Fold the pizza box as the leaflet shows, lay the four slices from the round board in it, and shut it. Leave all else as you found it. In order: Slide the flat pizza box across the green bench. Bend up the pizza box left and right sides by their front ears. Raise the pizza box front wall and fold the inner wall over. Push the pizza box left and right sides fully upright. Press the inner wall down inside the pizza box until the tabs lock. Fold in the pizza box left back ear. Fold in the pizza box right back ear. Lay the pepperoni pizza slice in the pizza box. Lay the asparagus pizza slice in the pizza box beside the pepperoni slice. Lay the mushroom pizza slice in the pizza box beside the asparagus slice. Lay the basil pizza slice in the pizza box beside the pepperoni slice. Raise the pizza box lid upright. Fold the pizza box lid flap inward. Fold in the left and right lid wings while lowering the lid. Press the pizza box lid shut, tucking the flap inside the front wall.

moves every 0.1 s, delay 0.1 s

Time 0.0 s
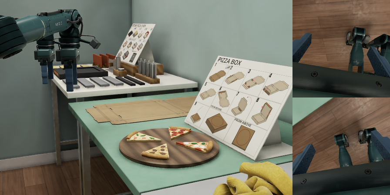C513 R439549520500600500509500400110e415506450 L401554584500600501510501400110e340519626

hold
B501502501
B503506505
B506511510
B510516514
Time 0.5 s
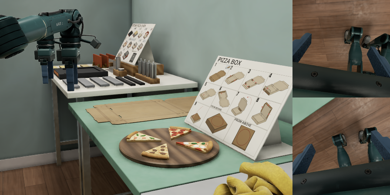C513 R439549523500600500510500401110e416506452 L401554587500600501511501401110e340519627

B513521518
B515526522
B516530525
B518533527
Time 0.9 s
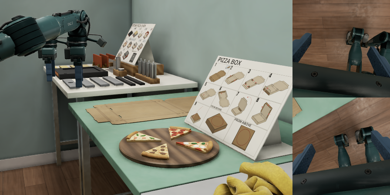C513 R442549540500600500516500401110e422506466 L400554601500600501517501401110e337519637

B519535529
B520535530
B520535530
B519535530
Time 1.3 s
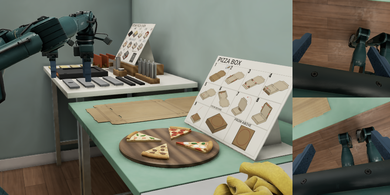C513 R444549566500600500525499403110e431506491 L396554624500600501525501403110e331519653

B518534529
B517532526
B516528523
B514524520
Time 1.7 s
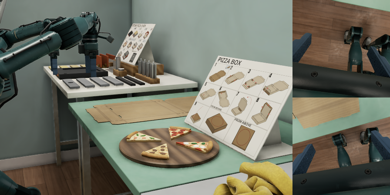C513 R443549592500600500533499406110e437506516 L391554645500600501534501406110e323519668

B511520517
B508515513
B505509508
hold
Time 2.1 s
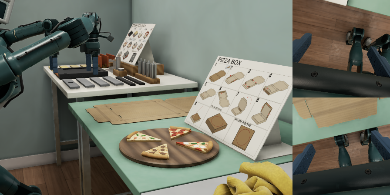C513 R442549605501600499537499407110e440506531 L387555655500600501538501407110e318519677

hold
hold
hold
hold
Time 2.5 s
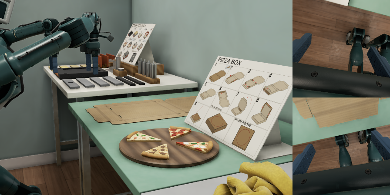C513 R442549606501600500538500407110e440506532 L387554656500600501538501408110e317519678

hold
L502499501
L505498504501500500500
L508497506502499500500e508497501
L512496508503499500500e512498502
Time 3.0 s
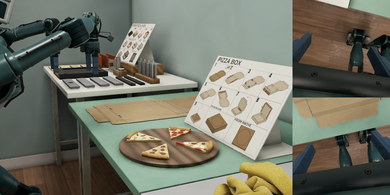C513 R442549606501600500538500407110e440506532 L389554657500600502538502408110e318518678

L516496509504499500500e516495501
L519495509504499500500e520495501
L523495508503500500500e523497502
L526498507502500500500e526499502
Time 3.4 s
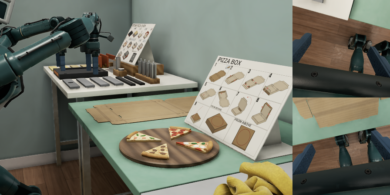C513 R442549606501600500538500407110e440506532 L395552660500600506540506408110e325516679

L528500505502500500500e528502502
L529502503501501500500e528506502
L529504501e529508501
L528506499499501499500e527512501
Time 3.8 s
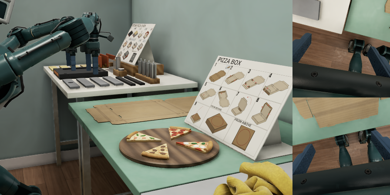C513 R442549606501600500538500407110e440506532 L407552662500600508539508408110e337517679

L526508498498501499500e526513500
L523510497497500500500e522515500
L519511497496500500500e518516500
L515510497497500500500e515512499
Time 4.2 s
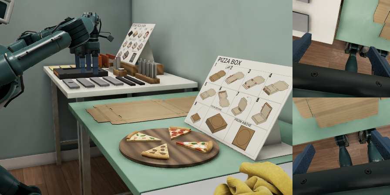C513 R442549606501600500538500407110e440506532 L419555661500600505538504408110e349522679

L511508497498500500500e511510499
L507505498498500499500e506509500
L503502500
L501501500
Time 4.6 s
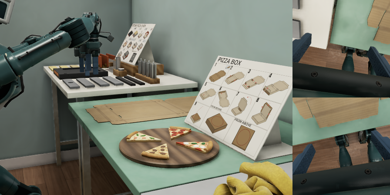C513 R442549606500600500538500407110e440506532 L424559660500600500538500407110e354527679

hold
L500500500
hold
R507505493500500500489 L504502497500500500489
R520514478 L513508489
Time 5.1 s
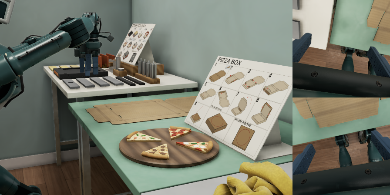C513 R442549606501600500538500407110e440506532 L424559660500600500538500407110e354528679

R532523466500500500483 L521513482500500501481
R538526460 L524515479
R538528459500500500492e517514461 L524516480501499500491
R538530460e513514463 L524517480
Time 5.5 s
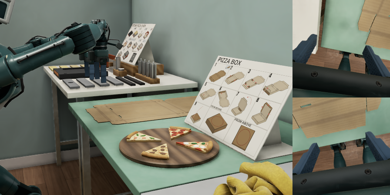C513 R454558593501600500538500407090e448511519 L432564653499600500538500407090e363529676

R537532463500500500487e511517467 L524519481500500499487
R535535467e509519473 L523522483
R528537476500500501500 L520526487
R517538490502500501500 L514531494498500499500
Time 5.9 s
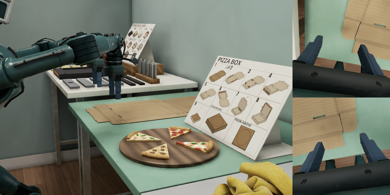C513 R470572576500600500538500407070e453518504 L442573645500600500539500408069e373531672

R508536501504500501500 L509533499495500498500e500513501
R504533505505500502500 L506533501494500497500
R503528503505500502500 L504530500495500497500
R501522501503500501500 L502523500497500498500
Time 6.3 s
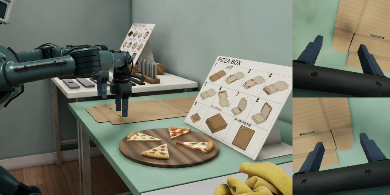C513 R475588575497600505538506408070e455528501 L447587643502600494539494408069e375537671

R500515501 L500516500
R499511501 L499511500
R500508500 L500507500
R500508500501500501500
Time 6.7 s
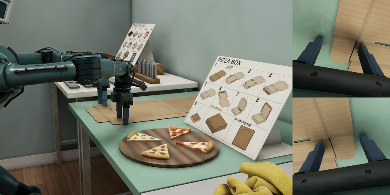C513 R476595575497600508538508408070e455532500 L448594643504600492538491408069e374541672

hold
hold
R497504502 L501502495
R495501503501500501500 L502500489
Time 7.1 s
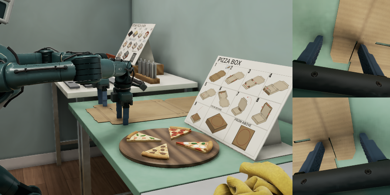C513 R476595575497600507538508408070e455532500 L448595643504600492539491408069e374541672

R493500506e500497503 L503499486
R493500507 L501500489
R488500501 L494500490
R481500493 L485500486
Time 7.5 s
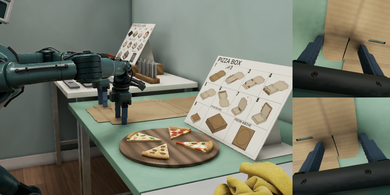C513 R474595576497600507538508408070e455531501 L448595639504600492538491408069e375541671

R469500485 L472500479499500501500
R458500480 L461500473
R450500476e497493472 L454500469e479498512
R447500474e495492472 L450500467e477497510
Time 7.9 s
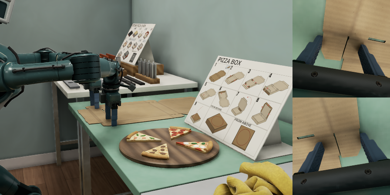C513 R462595570497600507538508408071e455530493 L437595632503600493539492408071e370542674

R448500474 L451500468
R453499476 L456500471
R465499481 L467499478
R478499485 L478499485
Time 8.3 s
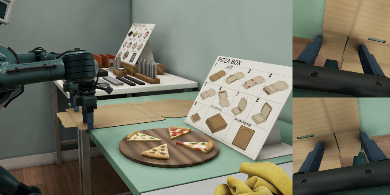C513 R441595558498600507538508408071e453527482 L416595620503600493539493408071e361541678

R491499489 L488499496
R500497490502500502490 L493497505496500499490
R502493488513500506500 L492493508485500494500
R500489486526500511484e470518430 L489489508474500490485
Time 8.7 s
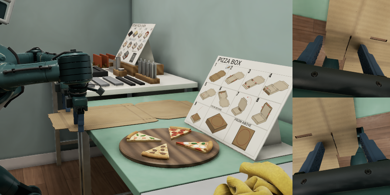C513 R436594553496599509538510408065e451528475 L410594618504599490538490408065e356542679

R497487485533500514500e457523425 L487487508467500487500
R497487487533500514500 L489487507467500486500
R499492492521501509500 L495491505479500490500
L499497502493500496500
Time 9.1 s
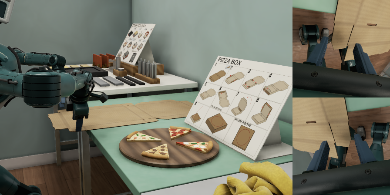C513 R435589547478583551532555423049e434537446 L404589621520583448532445423050e325542682

R501500501501500500500
hold
hold
R503511499504505506500 L502511502493495502500
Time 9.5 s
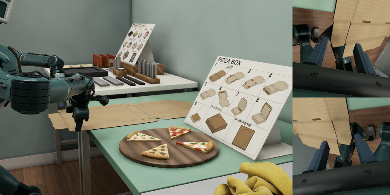C513 R435588546477579557530561427049e431538443 L404588622523579443530439427050e321542681

R505520500508509513500 L504520504485490503500
R505518502510510515500 L504518501483490503500
R502511507509510514500 L506511497483491503500
R498506514508508512500 L508505489485492503500
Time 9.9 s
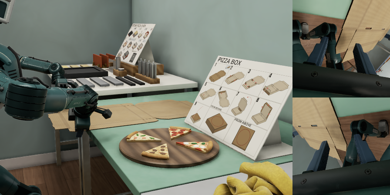C513 R436594547473571565515570430049e429542441 L405594623527571435539430440050e319543681

R495502519507505509486 L509502484489495502485
R495500514505501503500 L506500486495499499500
R495499507503497497472 L502499492500503495476
R495498503504494493500 L500498494503506492500
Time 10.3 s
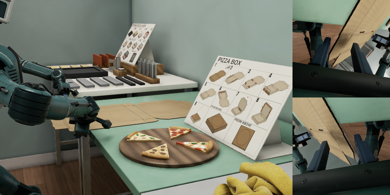C513 R435596553469558576498579439049e431545443 L409596617531558424545421458036e321546681

R495498502504492490460 L499498495504508490481
R496498501504492489460 L498498496504508490500
R496498501503493490460 L497499496505507491492
R497498502499495493466 L498499496507505496494
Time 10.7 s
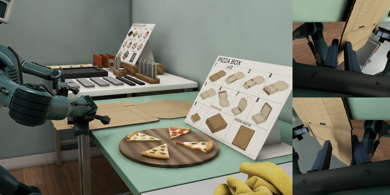C513 R433595554469558576515581444034e431545443 L409595615532557424529418451012e321546681

R498498503493497494500e509491507 L499499497510503502495
R498499504482498492500 L501500496519502508500
R499499504471498488500 L502502497529501513500e540495504
R500500505465499486500 L503503498535501516500
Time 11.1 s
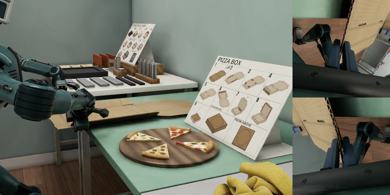C513 R432594554472569567526572436008e434542446 L408593614528569433526427436006e324546682

R501501507461500484500 L504505499539500518500
R502501508459500483500e537458588 L506507501541499518500e591485486
R503500510459500483500e525458600 L507508502542498518500e596480473
R502499511469501487500 L508509502534497514500e576484470
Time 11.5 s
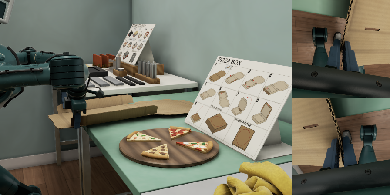C513 R433594554493598517538518409008e450526473 L409591613508598480536478409007e353540680

R501498509484503494500 L507510502519496508500
R500498508502508503500 L506510502500491501500
R501499508519517510500 L505511502482482495500
R501498507527525514500 L504507501472473492500
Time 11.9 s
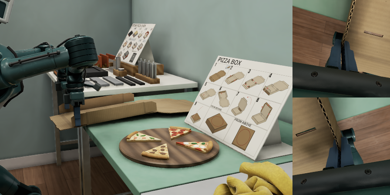C513 R434593557503600492531491405002e453519493 L412591612497600506543507410003e372536672

R502496506527531516500 L505501498470468492500
R504496506523535519500 L507498498470465497500
R505494506519538523500 L508496499469462503500
R507493506512540526500e486513471 L509495501471460510500
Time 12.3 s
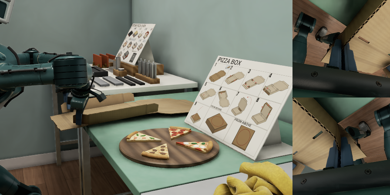C513 R434592560486594530493529405002e448531468 L413592612512594469572470437003e349543681

R509494506504541528500e491505484 L510495503476459518500e483500502
R512495505498540529500e495502491 L511495504480460523500
R513497504495539530500e497501494 L512496505481461525500
R511498503495532524500 L509498506485468521500
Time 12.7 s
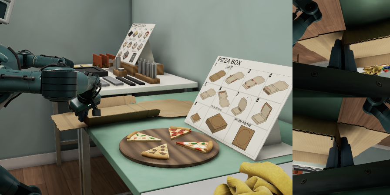C513 R437589564475578557425521437002e444535459 L418589611523578442597477509003e340545682

R507499502497519514500 L505499505492481513500
R502500499500502501510 L500500502499498501507
R496502496504486488507 L495501500505514489500
R492502494508475478516 L491501499509525480513
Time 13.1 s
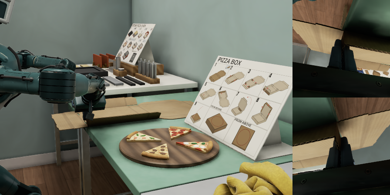C513 R440589565474574562408500462002e443536458 L421589613526574438592500538003e339545682

R491502493511469474500 L489501499511530475500
R492500492510469475518 L489500501511530475510
R496498489509473478500e492500489 L489498504510527478500
R499493486507480484505 L489493510507520484505
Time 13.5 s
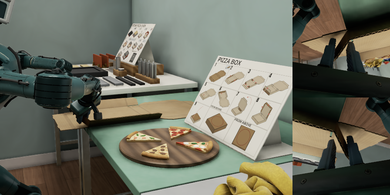C513 R437589562475575562434533433023e441538454 L417589612526574438594467500022e335546682

R504484484504490491500 L490486516503511491500
R506480481502495496504 L492481519502506496507
R505483477501497498500 L496478517503506497500
R498493474504497499500 L508480515510514494511
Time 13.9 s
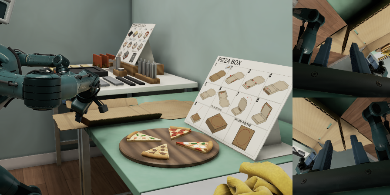C513 R438584556475574562461551423036e436537448 L412585618526574438582449474036e328544682

R487505472508495499500 L523485515520527489500
R479515472510494499500 L536489516527535488515e560492498
R477520474512495499500 L545491518529535490500
R480524483511496499500 L547496517527526495519
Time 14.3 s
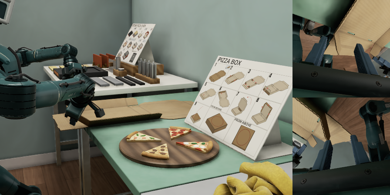C513 R433584542472568567468560426036e423540436 L421576626517586452557452434058e343542682

R487527496509498500500 L545504513523512502500
R491531507508499502500 L544512508520503506522
R492534513507500503500 L545517503519500507500
R492532515506500503500 L542519499517499507522e551492467
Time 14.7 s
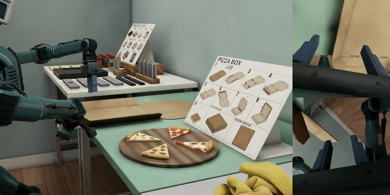C513 R426596540469557576470570435036e417542432 L440577631507598481537480409086e369537674

R493527514505500503500 L535517498514499505500e541493469
R495519509504500502500 L523512499510499503500
R498508504 L511506499
R500501501 L503502500
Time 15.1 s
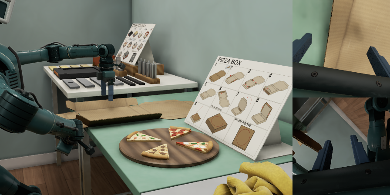C513 R423608546466549581467574441036e424547437 L455584630498600502538502408108e387534661

hold
hold
hold
R497500507 L500511496
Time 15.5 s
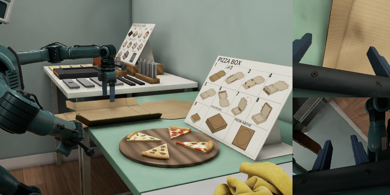C513 R423608546466549581467574442036e424548437 L456584630499600503539503408108e388535661

R495500515 L500522492
R494500520e517502514 L499526493
R494499520500500500505 L500523496
R495498515500499499500 L500518498
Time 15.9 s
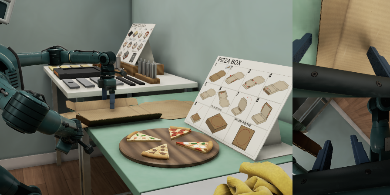C513 R421608552466549581467574442037e428549441 L456593627499600503539503408108e389538660

R498496508502498496512 L500513499
R502486503505493489500 L500512500
R504477501508489482516 L500512500
R506474500508488479500
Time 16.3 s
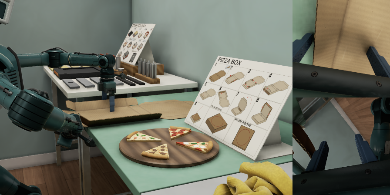C513 R421604555466549581480580444056e431548443 L456595627500600500539500408107e388541661

R507475500506488480518
R511480501502491484500
R515483502498494487518
R517485502493493488500
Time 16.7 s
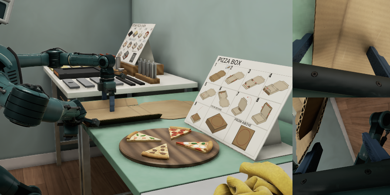C513 R423595555467552579509585448078e429545441 L456595627500600500539500408107e388541661

R518486501489491488514
R520485499481487486500
R522484497474483484509e531470538
R522485498474483485500e530469543
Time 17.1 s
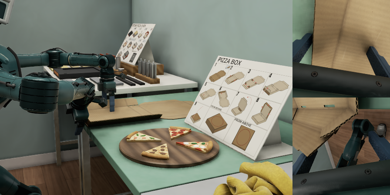C513 R432588555469575559538566435105e436539447 L456595627500600500539500408107e388541661

R521489501479485488500e523474538
R520494504490489495500
R519497508499492501500
R517499508503494504500 L500511500
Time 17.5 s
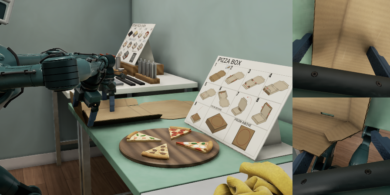C513 R440583555471590534559545433109e445529462 L456595627501600500539499408107e388541661

R514500507504496504500
R508500505
R504501502
hold
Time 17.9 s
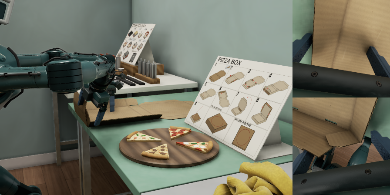C513 R444583558466587536561550438109e447531466 L456595627501600500538499408107e388541661

hold
R500502503500499501491 L502511498504500502486
R499502506500497502482 L503511495504500502473
R499503509500496502500 L504510494507500504500
R498504511501495501484 L504510495510499505473e516495483
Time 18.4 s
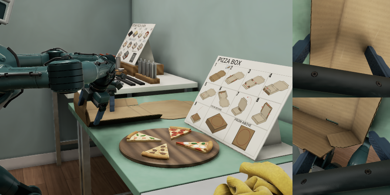C513 R444583559464586535562550440097e448531467 L457595626501600500538500408094e389541660

R497505512501495501500 L503512495506499503500
R497504512501496502490 L503514496500499500485
R498503511501500501500 L502514498498499500500
R499503510501505501500 L501514500500500500500
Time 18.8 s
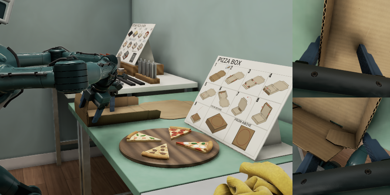C513 R443584562460585534565552444074e450532471 L458595622499600504538504408062e392540656

R502503510500514500500 L501513500501500501500
R504504509499521499493e497492494
R506505508495521496500
R507507507492516494500
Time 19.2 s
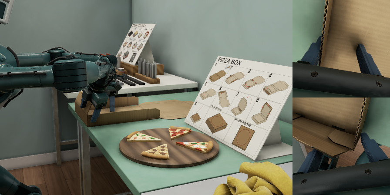C513 R442584564466586538557551436073e449531470 L458595622500600502538502407062e392540657

R506511505493510494500
R505513503495505496500 L500511501502499501492
R504512502 L499501505500499501500
L496488509499499500483
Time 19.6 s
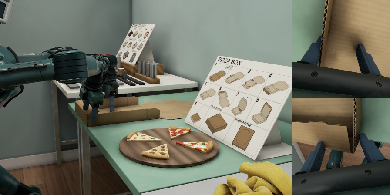C513 R444586566480591535548540422068e450526473 L458595622500600502538502407061e392540657

L493472507497500499500
L490463504495500498494
L485468498495503498500
L479476492497510499497
